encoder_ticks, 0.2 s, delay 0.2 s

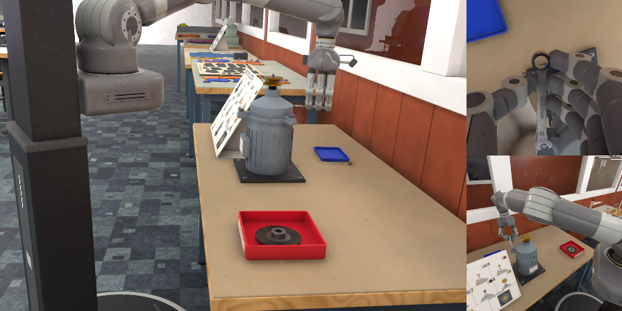R joints -30 70 -67 70 31 93 80, 726 -37 215, -6 -4 -100, -76 -65 7, 7, tips 0 -19 175, 30 12 178, 0 11 178, -30 13 178. Torso joints 762. Base. Camera -317 -1035 488, 55 77 -31, 82 -57 4
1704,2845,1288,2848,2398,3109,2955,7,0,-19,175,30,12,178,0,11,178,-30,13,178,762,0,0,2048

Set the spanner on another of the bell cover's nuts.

1695,2841,1271,2891,2414,3110,3009,0,0,-2,168,30,1,173,0,4,175,-30,2,173,762,0,0,2048
